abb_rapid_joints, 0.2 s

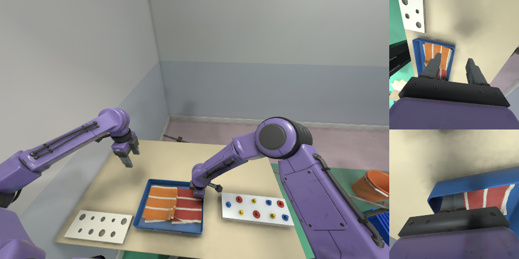R joints 111 -9 33 101 -58 -33 5, 388 -2 820, 0 4 -100, -100 4 0, 4. L joints 81 69 103 113 -45 -123 -4, 442 297 1042, -9 0 -100, 100 -3 -9, 61. Torso joints 815. Base. Head 3 44. Camera 132 5 1535, 72 4 -70, 5 -100 0
T_ROB_R: MoveAbsJ [111.2,-8.7,33.4,100.8,-57.9,-33.0,4.9], vmax, fine, tool0;
T_ROB_R: g_MoveTo 3.8;
T_ROB_L: MoveAbsJ [80.9,69.0,103.2,113.2,-44.6,-123.4,-4.5], vmax, fine, tool0;
T_ROB_L: g_MoveTo 60.6;
Set_torso [815.5];
Set_base [0.0,0.0,0.0];
Set_head [3.1,44.0];

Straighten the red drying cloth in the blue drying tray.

T_ROB_R: MoveAbsJ [112.4,-8.3,34.0,101.8,-57.4,-33.4,5.0], vmax, fine, tool0;
T_ROB_R: g_MoveTo 0.8;
